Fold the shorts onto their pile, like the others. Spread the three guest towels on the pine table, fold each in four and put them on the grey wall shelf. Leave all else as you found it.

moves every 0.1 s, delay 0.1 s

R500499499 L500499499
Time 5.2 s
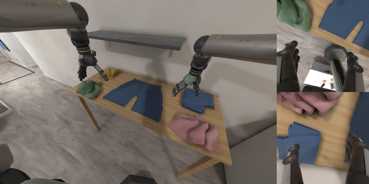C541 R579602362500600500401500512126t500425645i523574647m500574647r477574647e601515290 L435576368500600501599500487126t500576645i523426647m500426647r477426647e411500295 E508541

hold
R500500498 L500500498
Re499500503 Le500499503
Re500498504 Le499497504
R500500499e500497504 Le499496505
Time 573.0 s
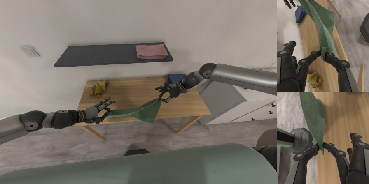C553 R541635338441580498492496600000t500489645i523578645m500503647r477577645e635552287 L454635312556568547476568431000t500507645i523422645m500494648r477415643e358560232 E494552

R499482485 L494483499485494497500
R499482485499499501500 L495482498486495497500
R500482485 L495482498486494497500
R500482485 L496482497485494498500
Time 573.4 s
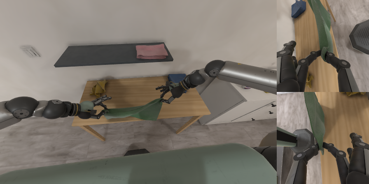C553 R541626332440580497492497600000t500489645i523578645m500503647r477577645e638550282 L451626311556575535487551415000t500507645i523422645m500493648r477415643e358557234 E494552

R500482485499499500500 L496482497485495498500e501493512
R499483485 L496483496486495497500e500492510
R499484485499500501500 L496484496486494497500
R500484484499499501500 L497484494486494497500
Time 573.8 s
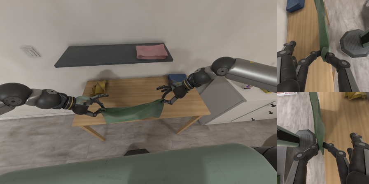C553 R541618326440580496491498600000t500489645i523578645m500503647r477577645e640549278 L449619310557578523497531405000t500507645i523422645m500493648r477415643e358554237 E494552

R500483485499499501500 L497484494486495497500
R500485486 L497485495487495497500
R500487488499500500500 L498487495489495497500
R500490490499499500500 L499490496491497498500
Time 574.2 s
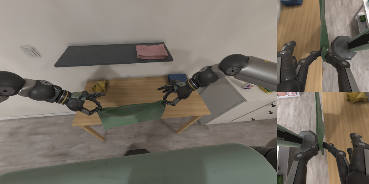C553 R541611319439579495490499600000t500489645i523578645m500503647r477577645e642548273 L448612308560579512506510401000t500507645i523422645m500493648r477415643e359552240 E494552

R500493492 L499493496493498499500
hold
R500498498
L500499499
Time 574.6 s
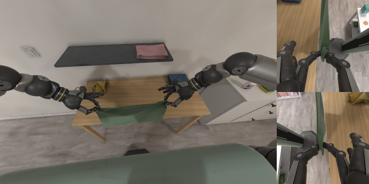C553 R541609316439579493489500599000t500489645i523578645m500503647r477577645e643548272 L448609307561579506510500401000t500507645i523422645m500493648r477415643e359552241 E494552

hold
hold
hold
hold
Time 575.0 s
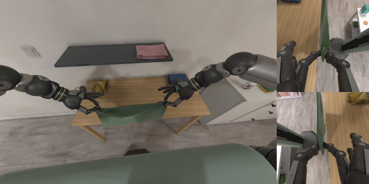C553 R541608316439579493489500599000t500489645i523578645m500503647r477577645e643548272 L448608307561579506510500400000t500507645i523422645m500493648r477415643e359552241 E494552

hold
hold
hold
hold
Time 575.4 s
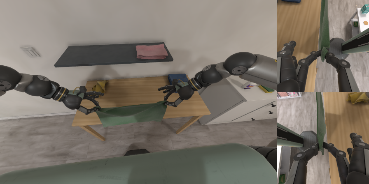C553 R541608316439579493489500599000t500489645i523578645m500503647r477577645e643548272 L448608307561579506510500400000t500507645i523422645m500493648r477415643e359552241 E494552

hold
hold
hold
hold
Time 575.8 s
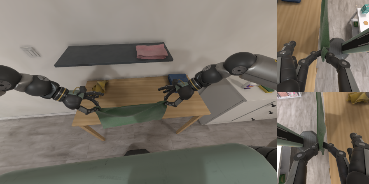C553 R541608316439579493489500599000t500489645i523578645m500503647r477577645e643548272 L448608307561579506510500400000t500507645i523422645m500493648r477415643e359552241 E494552

hold
hold
hold
hold
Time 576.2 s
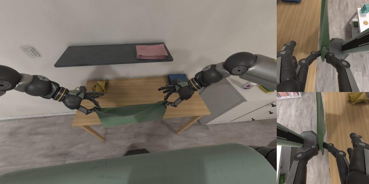C553 R541608316439579493489500599000t500489645i523578645m500503647r477577645e643548272 L448608307561579506510500400000t500507645i523422645m500493648r477415643e359552241 E494552

hold
hold
hold
hold
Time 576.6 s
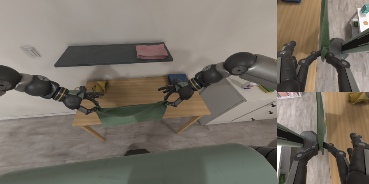C553 R541608316439579493489500599000t500489645i523578645m500503647r477577645e643548272 L448608307561579506510500400000t500507645i523422645m500493648r477415643e359552241 E494552

hold
hold
R500503499 L500503499
R501507499 L500507498
R501512498500500499500 L499512498500499501500
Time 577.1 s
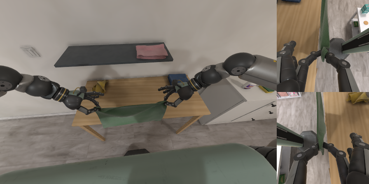C553 R541610316439579493489500599000t500489645i523578645m500503647r477577645e643548272 L448610307561579506510500400000t500507645i523422645m500493648r477415643e359552241 E494552

R501516497 L499516498
R501519497500500498500 L499520497500500502500
R502522497 L499522497
R502523498501500498500 L499523498500500502500
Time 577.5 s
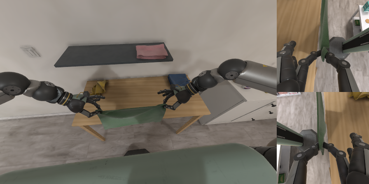C553 R541617316441580493489501599000t500489645i523578645m500503647r477577645e643549273 L447618306560580506511500401000t500507645i523422645m500493648r477415643e359554241 E494552

R502523498e498501504 L499523497
R501521498500500499500 L499520497500500501500
R501517498500501499500 L499517498500500501500
R501513498 L499513498
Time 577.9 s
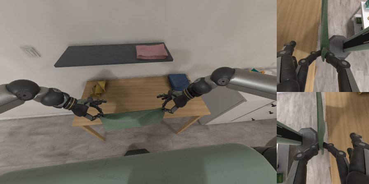C553 R542627315442581493489500599000t500489645i523578645m500503647r477577645e642551275 L447628305558581506510500401000t500507645i523422645m500493648r477415643e359556242 E494552

R501508498501500499500 L500508498500500501500
R501504498 L500504498
hold
hold
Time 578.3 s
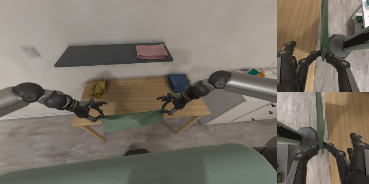C553 R542631315443582494490500599000t500489645i523578645m500503647r477577645e642552275 L447631305557582506510500401000t500507645i523422645m500493648r477415643e360558243 E494552

hold
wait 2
B505500500
B516500499
B530501498
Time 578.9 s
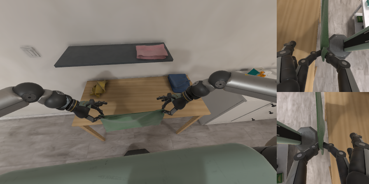C552 R542631315443582494490500599000t500489645i523578645m500503647r477577645e641552276 L447631305557582506510500401000t500507645i523422645m500493648r477415643e359558244 E494552

B540501497
B543501497
B541501498
B532501498
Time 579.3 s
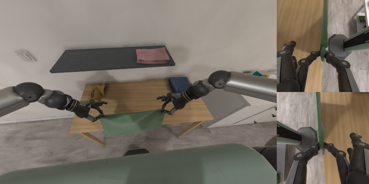C553 R542631315443582494490500599000t500489645i523578645m500503647r477577645e642552275 L447631305557582506510500401000t500507645i523422645m500493648r477415643e360558243 E494552

B519500499
hold
hold
R501498498500500500500
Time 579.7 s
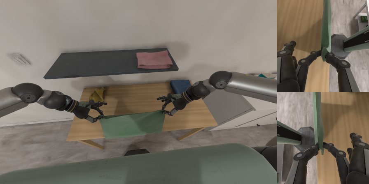C553 R542631313443582494490500599000t500489645i523578645m500503647r477577645e642551272 L447631304557582505510499401000t500507645i523422645m500493648r477415643e360557240 E494552

R500500502
hold
hold
hold
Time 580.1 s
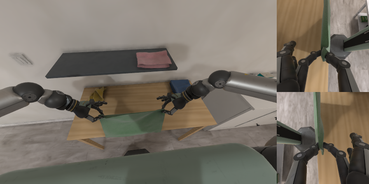C553 R542631316443582494490500599000t500489645i523578645m500503647r477577645e641552276 L447631306557582506510500401000t500507645i523422645m500493648r477415643e360558244 E494552

hold
hold
hold
hold
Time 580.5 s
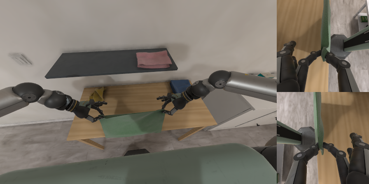C553 R542631315443582494490500599000t500489645i523578645m500503647r477577645e641552275 L447631305557582506510500401000t500507645i523422645m500493648r477415643e359558243 E494552

hold
hold
hold
hold
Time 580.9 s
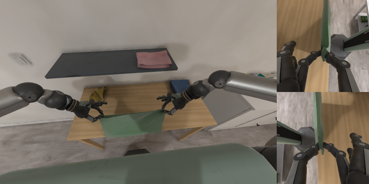C553 R542631315443582494490500599000t500489645i523578645m500503647r477577645e641552275 L447631305557582506510500401000t500507645i523422645m500493648r477415643e360558243 E494552

hold
hold
hold
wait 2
R500503501 L500503501
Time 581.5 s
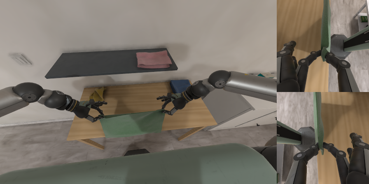C553 R542631315443582494490500599000t500489645i523578645m500503647r477577645e641552275 L447631305557582506510500401000t500507645i523422645m500493648r477415642e360558243 E494552

R500507504 L500507504
R499511509 L499511508
R499515512501500500500 L499515510501499501500
R499519514501501499500 L499518513
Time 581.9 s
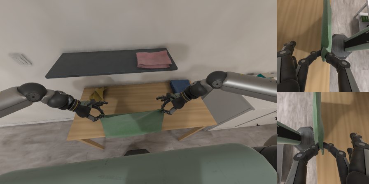C553 R542634318443582494490500599000t500489645i523578645m500503647r477577645e640552278 L446634308557582506510500401000t500507645i523422645m500493648r477415642e360559245 E494552

R499521515502501499500 L498520515501499501500
R499521516 L498521515501499501500
R499521517 L498521515502498501500
R498521517501500499500 L498521516
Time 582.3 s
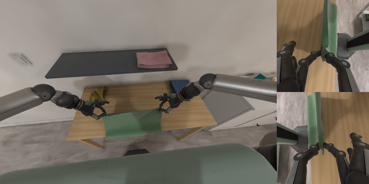C553 R541642323444582496490499600000t500489645i523578645m500503647r477577645e637555284 L446642313556582507511501401000t500507645i523422645m500493648r477415642e362563250 E494552

R498521516502501499500 L498521516501499501500
R499521517 L498521517501499501500
R500521517e488506516 L499521516501499501500
R499521517502501500500e487505517 L499521517502499501500
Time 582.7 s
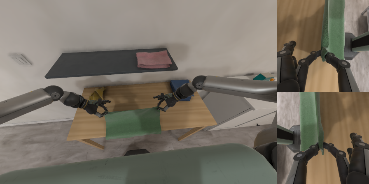C553 R540652331444583497491497600000t500489645i523578645m500503647r477577645e632559290 L445652321555583509513503401000t500507645i523422645m500493648r477415642e365567256 E494552

R498521517502501499500e487508515 L498521517
R498521517 L497521517501499501500
R499520517501501500500 L498520518
R499520518502501500500 L498520518501499501500
